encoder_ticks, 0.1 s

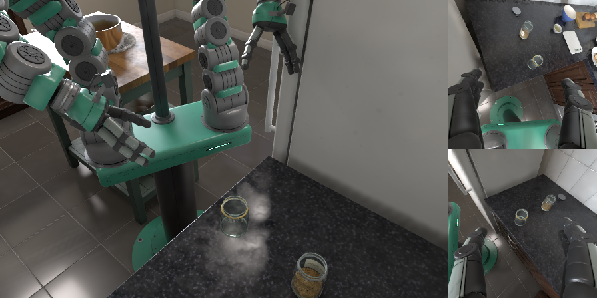R joints 17 -2 14 26 23 25 -11, 472 -166 1211, 30 72 -63, 95 -24 17, 122, tips 0 -69 148, 12 69 148, -12 69 148. L joints 5 -12 9 29 -2 20 97, 377 184 1246, 59 -24 -77, 1 -95 30, 126, tips 0 75 145, 12 -74 147, -12 -74 147. Camera 1040 -253 1663, -68 32 -66, 43 91 0
2239,2030,2207,2342,2313,2337,1924,122,0,-69,148,12,69,148,-12,69,148,2104,1916,2152,2383,2028,2280,3153,126,0,75,145,12,-74,147,-12,-74,147

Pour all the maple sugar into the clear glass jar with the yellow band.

2184,2048,2211,2342,2335,2310,1920,118,0,-63,149,12,65,149,-12,65,149,2104,1916,2152,2382,2028,2280,3153,126,0,75,145,12,-74,147,-12,-74,147
